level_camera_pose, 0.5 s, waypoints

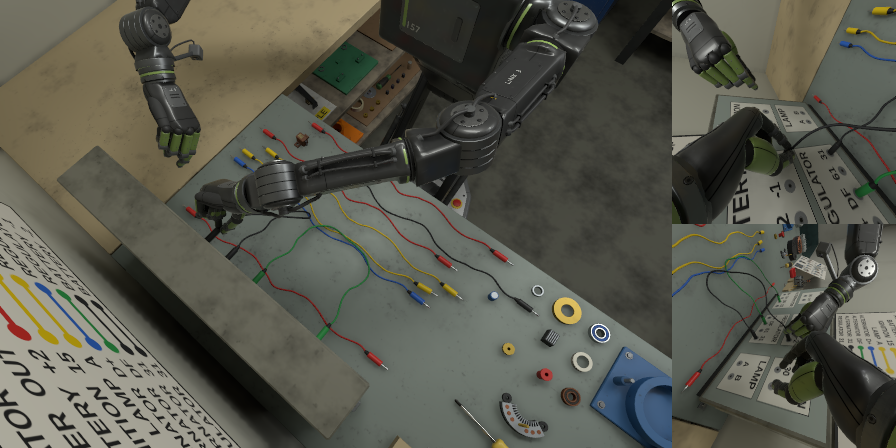R -347 672 417, -41 76 -50, 77 0 -64, 10, tips 15 29 124, 15 64 125, 6 44 74, -10 40 67, -21 39 59. L -255 715 287, -40 82 -40, 71 0 -70, 0, tips 17 -37 124, 17 -53 125, 6 -44 65, -10 -42 58, -22 -41 52. Base. Camera 922, -4 93 37, 100 5 0
R413668354459576450577500436010t500500500i500500500m500500500r500500500l500500500 L436679322460582460571500430000t500500500i500500500m500500500r500500500l500500500 B500500500

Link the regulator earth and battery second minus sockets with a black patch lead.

R413670354459576451576500436019t500493500i500507500l499500499 L437677323460582458572500431003t498505500i498492500m500501504r500500506l501501502
